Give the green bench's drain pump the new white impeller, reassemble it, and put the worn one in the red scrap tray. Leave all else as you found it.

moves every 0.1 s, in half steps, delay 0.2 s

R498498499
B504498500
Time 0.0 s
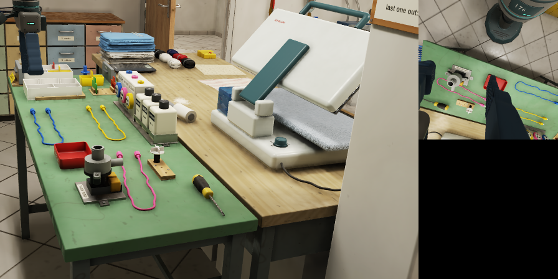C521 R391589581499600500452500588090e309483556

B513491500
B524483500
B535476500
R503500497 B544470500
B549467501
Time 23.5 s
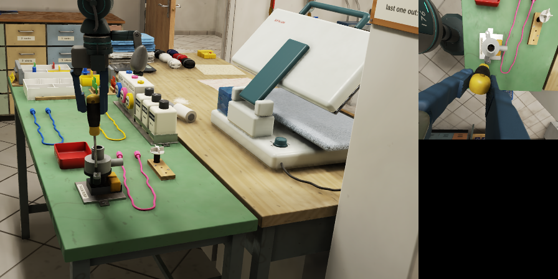C521 R443602550504600497600496498031e362484547

R496512501500518500500
R501508504500456500500
R504504508499406502500
R505502510499382502500
R502502513499378502500
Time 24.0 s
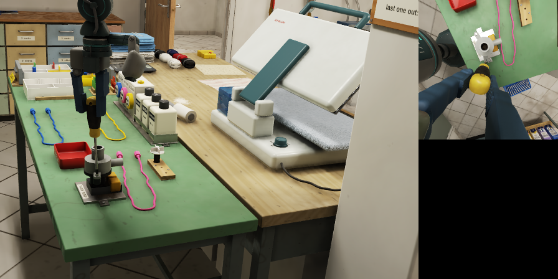C521 R444604550504600496600496501031e363484547

R497502514500378500500
R496502513499378502500
R494502513499378502500
R492502512499380502500
R488502511499378502500
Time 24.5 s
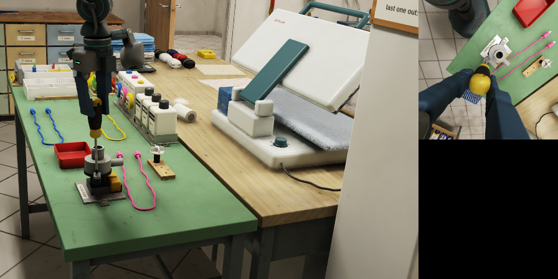C521 R444604554505600502543496590031e362484547

R486502510499378502500
R483502507499378502500
R482502504499378502500
R483502501499378502500
R484502499497378501500
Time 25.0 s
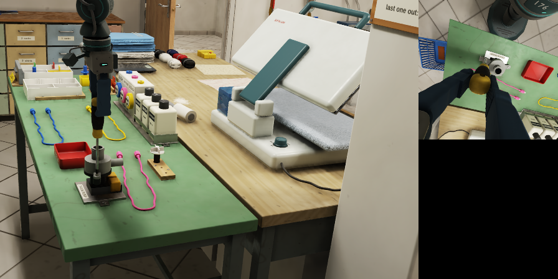C521 R442604556501600505438497578031e362484547

R485502495497378501500
R485502493497378501500
R487502489497380501500
R489502488497380501500
R492502485499378502500
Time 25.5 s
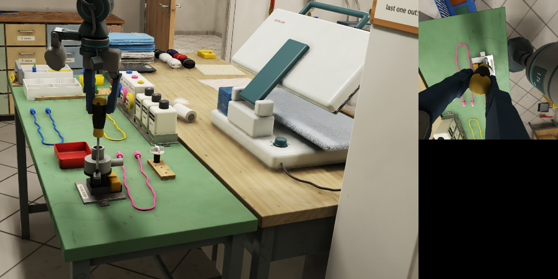C521 R438604554496600503402497479031e362484547

R496502486497378501500
R498502487497378501500
R500502487498386499500
R501502492498428499500
R499502497498472499500
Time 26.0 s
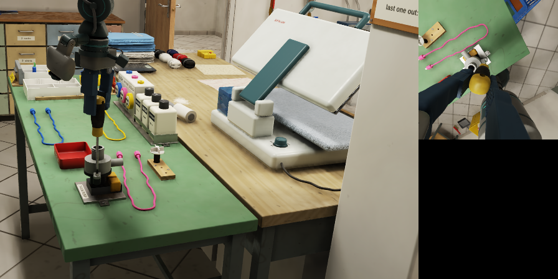C521 R438604551496600498474497404031e363484547

hold
hold
R496494499500500500500
R496486499500508500500
R494484504500550500500
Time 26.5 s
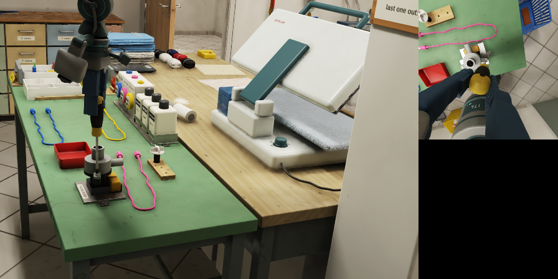C521 R439603550496600497486496401031e362484547

R492490510500594500500
R495496515502616501500
R497498514502620501500
R500498513502620501500
R502498513500620500500
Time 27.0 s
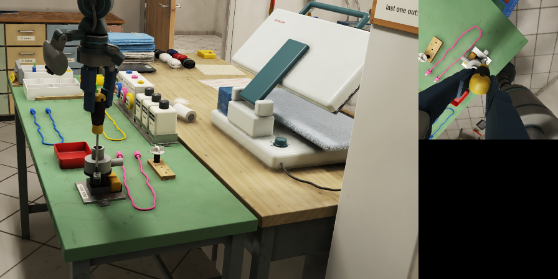C521 R438602553495600501419496442031e362484547

R506498513500620500500
R509496510501620498500
R511496506501620498500
R509496503503620499500
R510498501503620499500
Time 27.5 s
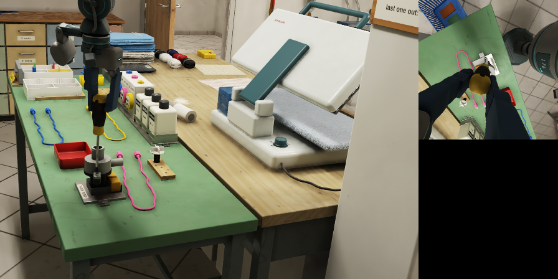C521 R440602555498600505412496547031e362484547

R509498499500620500500
R508498494500620500500
R509496492501620498500
R506496489501620498500
R504496489500620500500
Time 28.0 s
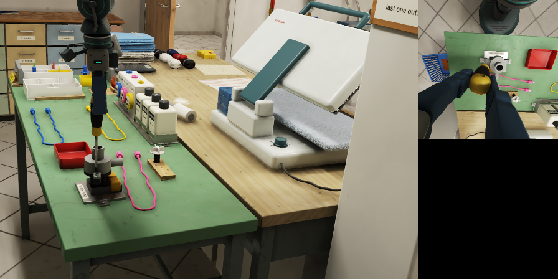C521 R444602555504600504503496600031e362484546

R500498487500620500500
R498498489500620500500
R494498487498620499500
R491496489498620499500
R491498490500620500500
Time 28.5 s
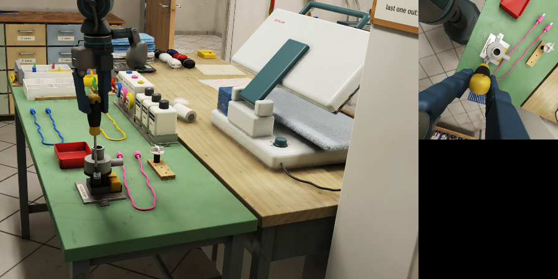C521 R444602551505600498591496541031e362484546

R488498492500612500500
R491506495500570500500
R496512501500518500500
R501510504500456500500
R504504508500406500500
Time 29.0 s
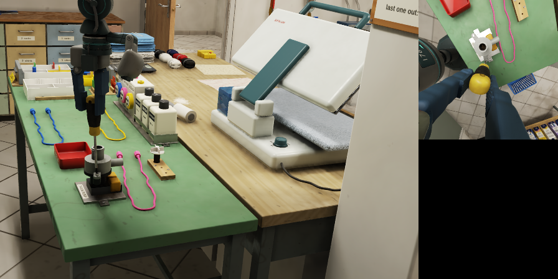C521 R443603549503600495595496469031e363484547

R505502510500382500500
R502502513499378502500
R499502515499378502500
R496502513499378502500
R494502513499378502500
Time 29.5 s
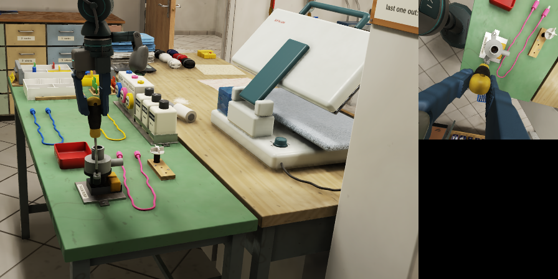C521 R445604552505600499578496563031e363484547

R490502511499378502500
R488502511499378502500
R486502510499378502500
R483502507499378502500
R482502504499378502500
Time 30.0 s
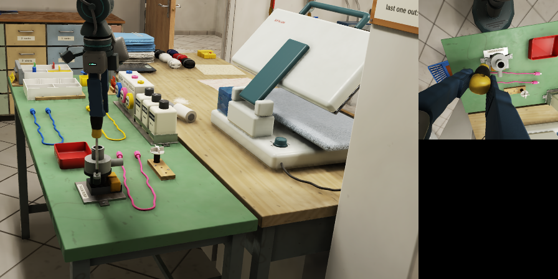C521 R443603555503600504478496598031e363484547

R483502501499378502500
R484502499497378501500
R485502495497378501500
R485502493497378501500
R487502489499378502500
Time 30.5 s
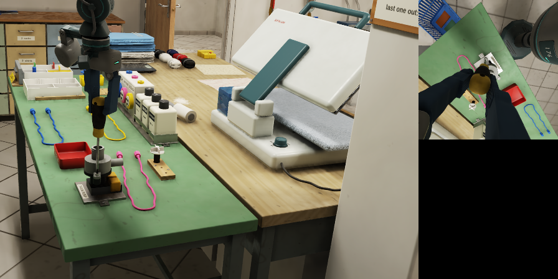C521 R440603555498600504403497523031e363484547

R489502488499378502500
R492502487497378501500
R494502485498378499500
R498502487500378500500
R500502487499386502500
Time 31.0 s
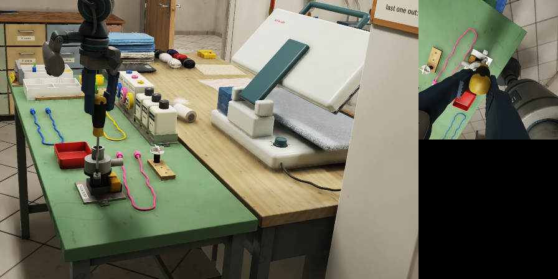C521 R438603552495600500436497423031e363484547

R500502494497426501500
hold
hold
hold
R496494499
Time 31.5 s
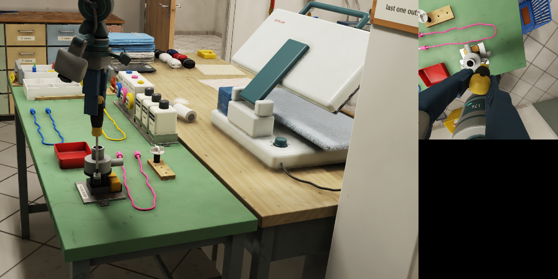C521 R439603551496600497485496401031e363484547

R496486501500508500500
R494484504500548500500
R492490510500594500500
R496496513502616501500
R497498514503620499500
R500498513501620498500
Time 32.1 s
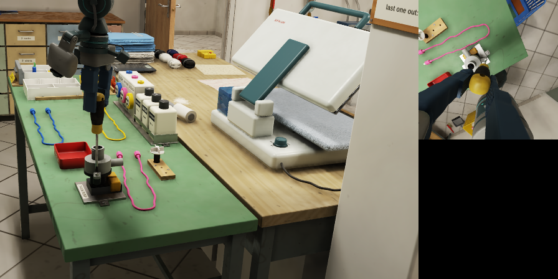C521 R438602552495600499442496418031e362484547

R502498513500620500500
R506498513502618501500
R509498510503620499500
R511496506501620498500
R509496503500620500500
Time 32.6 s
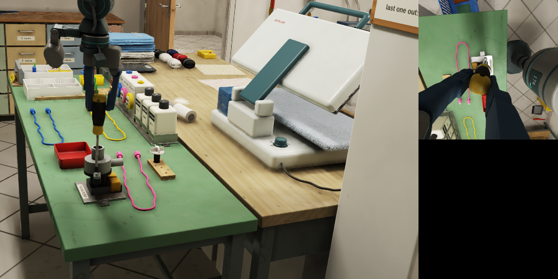C521 R439602555497600504401496515031e362484547

R510496501502620501500
R511498498503620499500
R508498494501620498500
R507496492498620499500
R505496491500620500500
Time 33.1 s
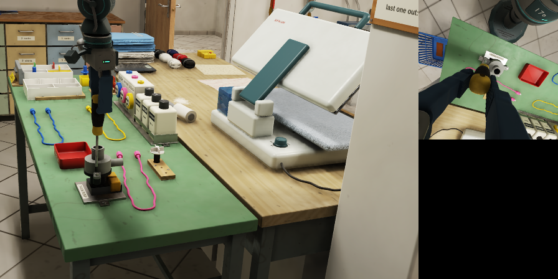C521 R443602555502600505470496595031e362484546

R504498489501620498500
R500498487501620498500
R498496487500620500500
R494496487500620500500
R491498489500620500500
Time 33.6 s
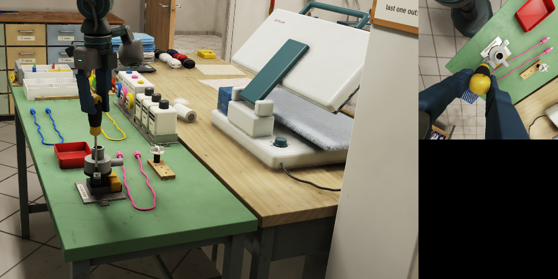C521 R444602552505600501572496569031e361484546

R489498490498620499500
R488500492500612500500
R491506497500570500500
R496512501499518502500
R501508504499456502500
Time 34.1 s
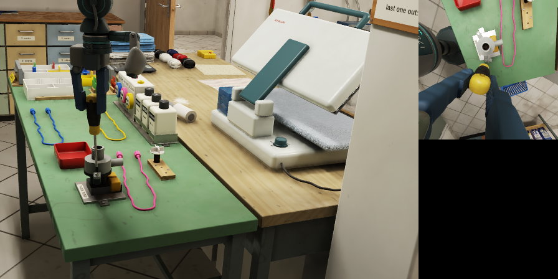C521 R443602549503600496596496472031e362484547

R504504508500406500500
R503502510500384500500
R502502511499378502500
R500502513499378502500
R497502514499378502500
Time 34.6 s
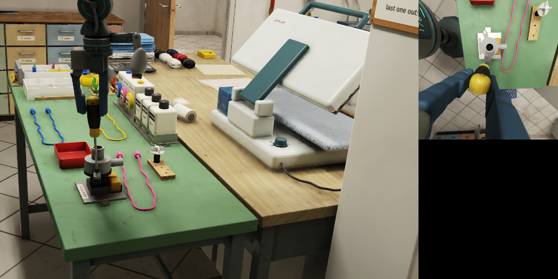C521 R444603551505600498594496533031e362484547

R493502515499378502500
R491502514499378502500
R488502511499378502500
R487502508499378502500
R483502507499378502500
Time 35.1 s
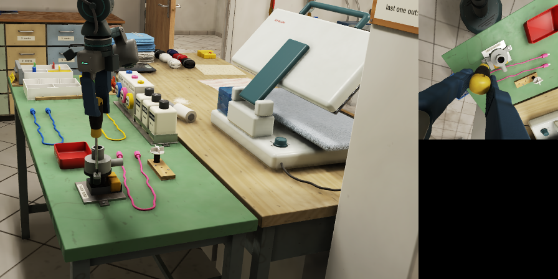C521 R444603555504600503512497599031e362484547

R482502504499376502500
R483502501499376502500
R484502499499378502500
R483502494499378502500
R484502492497378501500
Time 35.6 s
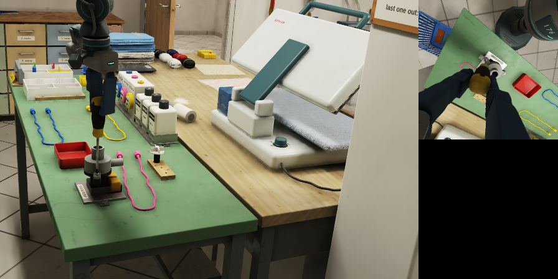C521 R441603556499600505416497554031e363484547

R486502491497378501500
R489502488497378501500
R492502487499378502500
R496502486499378502500
R498502487497378501500
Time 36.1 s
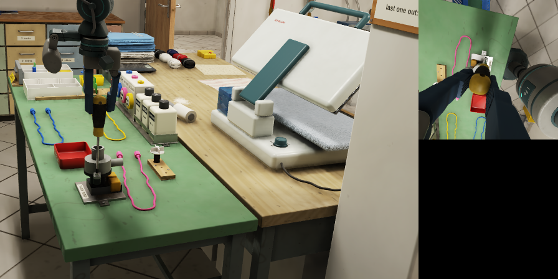C521 R438603553495600502414497448031e363484547

R500502487498386499500
R498502493498426499500
hold
hold
hold
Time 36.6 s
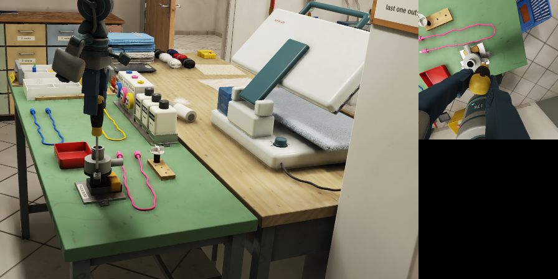C521 R438603551496600497485496401031e362484547

R496494499
R496486499499506502500
R494484504500548500500
R494492511501594498500
R496496513503616499500
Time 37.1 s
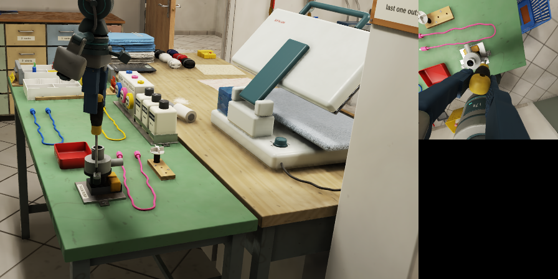C521 R438602551495600497471496404031e362484547

R497498514502620501500
R500498513502620501500
R504498514502620501500
R507496511502620501500
R508496509500620500500
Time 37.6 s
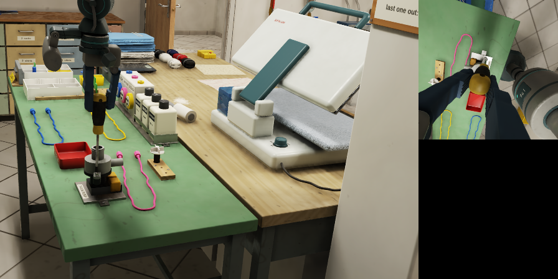C521 R439602554496600503402496482031e362484547

R509496505501620498500
R509498505501620498500
R510498501501620498500
R511498498500620500500
R510496495502620501500
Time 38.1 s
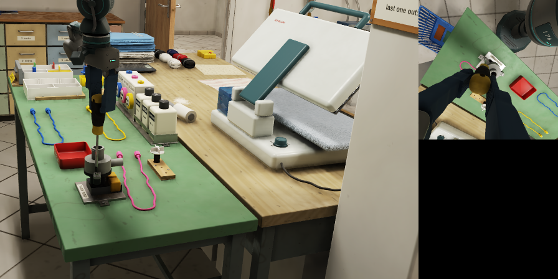C521 R442602556501600505441496580031e362484547

R509496492501620498500
R506496489501620498500
R502498488500620500500
R500498487500620500500
R498498489498620499500
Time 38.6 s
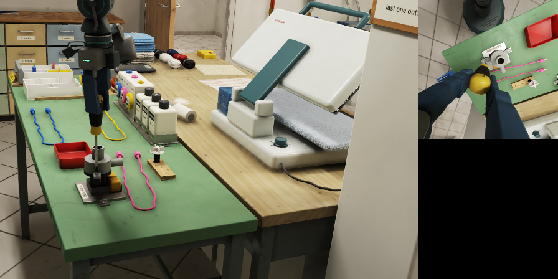C521 R444602553505600502546496589031e362484546

R493496489498620499500
R491496489500620500500
R489498490501620498500
R488500492500612500500
R491506495500570500500
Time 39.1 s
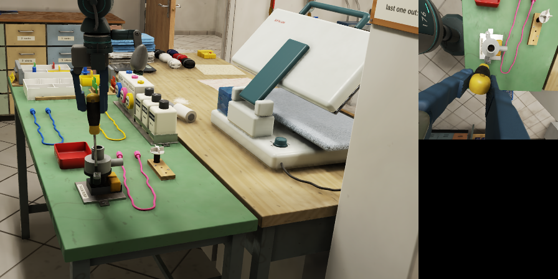C521 R443602550504600497600496498031e361484546

R496512499500518500500
R501508504500456500500
R504504508499406502500
R505502510499382502500
R502502511499378502500
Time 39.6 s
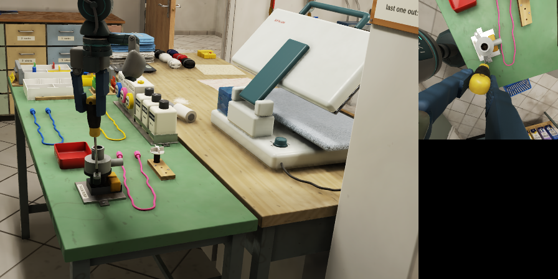C521 R444603550504600496600496501031e363484547

R499502515500378500500
R496502513500378500500
R493502515499378502500
R491502514499378502500
R488502511499378502500
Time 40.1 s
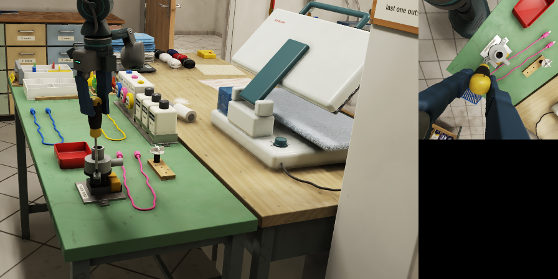C521 R444603553505600502543496590031e362484547

R486502510499378502500
R483502507499378502500
R484502505499378502500
R483502501499378502500
R482502498499378502500
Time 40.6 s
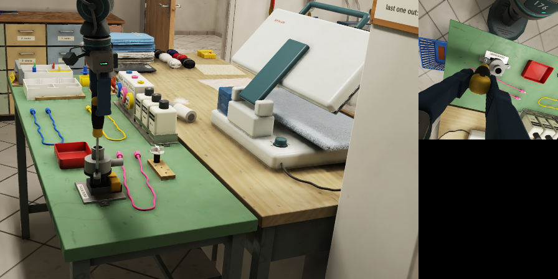C521 R442603556501600505438497579031e362484547

R483502494497378501500
R485502493497378501500
R486502491497378501500
R489502488497378501500
R492502487499378502500
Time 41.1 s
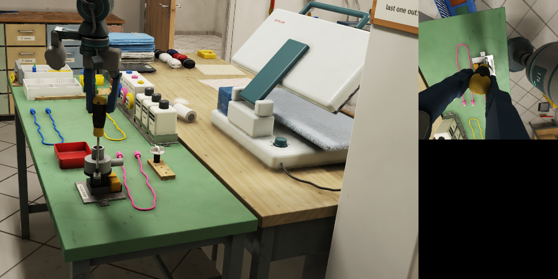C521 R439603554496600503402497479031e362484547

R496502486499378502500
R498502487497378501500
R499502489498386499500
R498502493498428499500
R497502497500472500500
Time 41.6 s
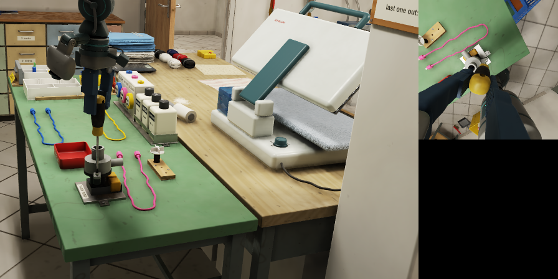C521 R438603551496600498474496404031e363484547

hold
hold
R496494501
R496486501500508500500
R494484504500548500500
R494490511500594500500
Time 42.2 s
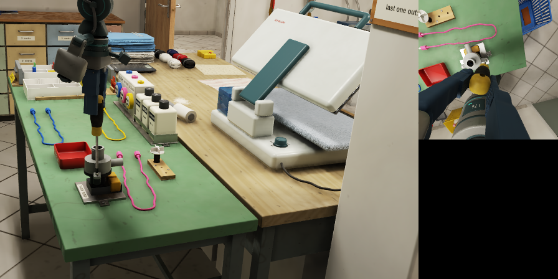C521 R439603551496600497485497401031e362484547

R496496513502616501500
R497498514502620501500
R500498513502620501500
R502498513500620500500
R507498511500620500500
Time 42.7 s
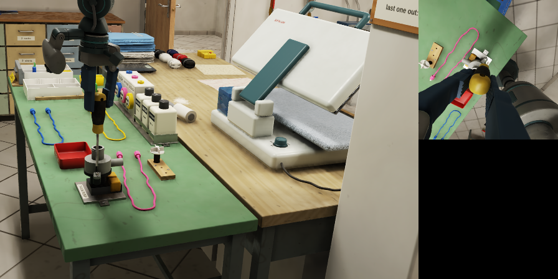C521 R438601553495600502413496451031e362484546

R509496510501620498500
R511496506501620498500
R509496503503620499500
R510498501503620499500
R510498497500620500500
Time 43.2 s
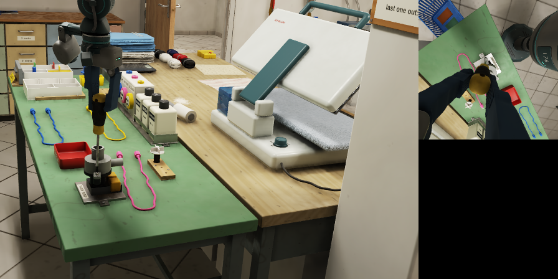C521 R441601555499600505418496556031e362484546

R508498494500620500500
R508498494501620498500
R505496491501620498500
R502496488500620500500
R500498487500620500500
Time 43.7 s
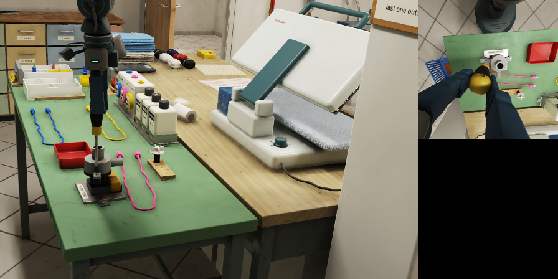C521 R444602554504600503514496599031e361484546

R498498487500620500500
R494496487500620500500
R491496489498620499500
R489498490498620499500
R487500494500612500500
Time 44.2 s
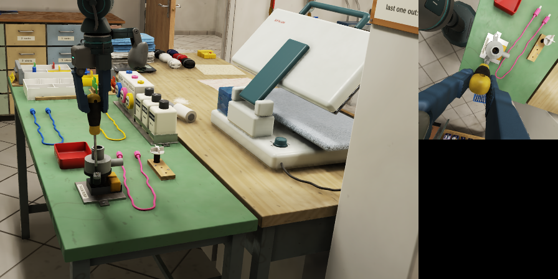C521 R444602551504600498595496531031e361484546

R491506497500570500500
R496512499500518500500
R501508503500456500500
R504504508499406502500
R505502510499382502500
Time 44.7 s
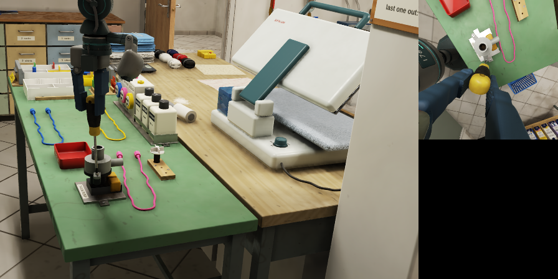C521 R443603549503600496596496473031e362484547

R502502511499378502500
R500502513499380502500
R496502513499380502500
R493502515499378502500
R489502513499378502500
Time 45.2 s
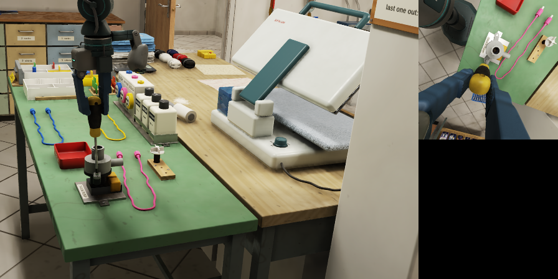C521 R445603552505600500571496571031e362484547

R488502511499378502500
R487502508499378502500
R485502508499378502500
R484502505497378501500
R483502501497378501500
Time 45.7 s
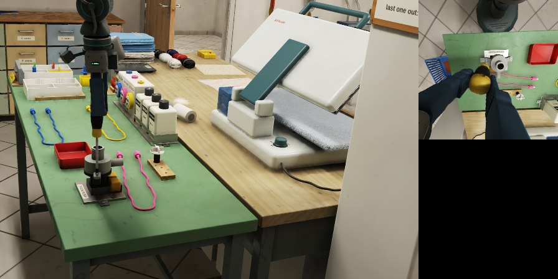C521 R443603555503600505467496594031e362484547

R484502499499378502500
R483502494499378502500
R485502493497378501500
R486502491497378501500
R489502488497378501500
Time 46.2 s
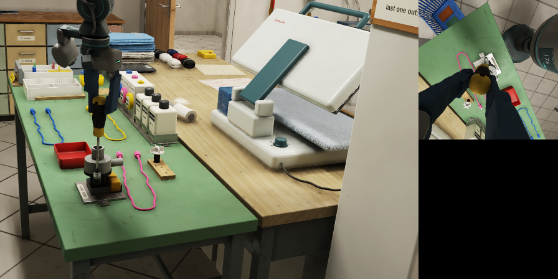C521 R439603555497600504401497512031e362484547

R492502487499378502500
R494502485499378502500
R498502487497378501500
R500502487497388501500
R498502493500428500500
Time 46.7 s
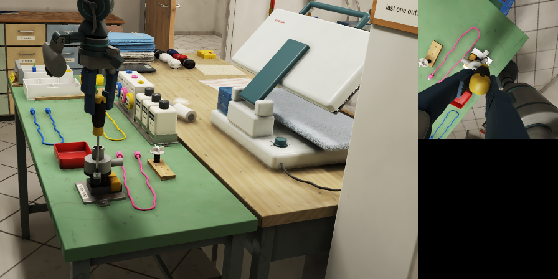C521 R438603552495600499446497416031e362484547

R497502497500472500500
hold
hold
R496490501
R496480501499508502500
